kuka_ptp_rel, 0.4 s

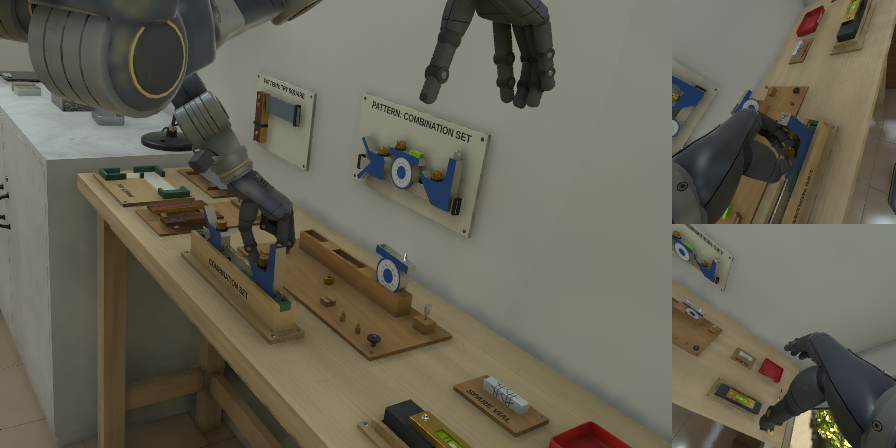R joints -27 107 55 109 -80 -113 -77, 411 -321 441, 0 0 -100, 100 0 0, 96, tips 15 -12 123, 21 106 124, 4 106 125, -13 107 122, -28 104 102. L joints 37 90 -127 113 29 -36 73, 410 64 98, 0 0 -100, -77 64 0, 8, tips 16 -36 124, 25 -60 125, 6 -57 124, -10 -41 57, -21 -41 52. Torso joints 691. Base. Camera -96 -798 534, 56 75 -34, 82 -56 12

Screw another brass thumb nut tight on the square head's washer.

L: PTP_REL {A1 -0.23, A2 0.24, A3 0.05, A4 -0.12, A5 0.52, A6 0.09, A7 -0.63}
L: GRIP(0.0)
L: SET_thumb({thumb_x -0.4, thumb_y 1.0, thumb_z -0.3})
